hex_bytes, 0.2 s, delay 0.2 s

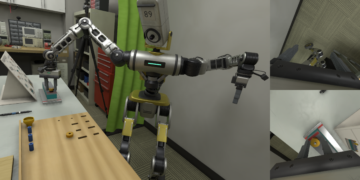R -496 347 956, 0 100 0, -99 0 -12, 38. L 563 234 779, 0 100 0, -60 0 -80, 110. Base. Camera 441, 3 30 95, 99 -11 0

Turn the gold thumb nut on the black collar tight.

8067FE8057FA8012BEA7B800800800800800800000800800800
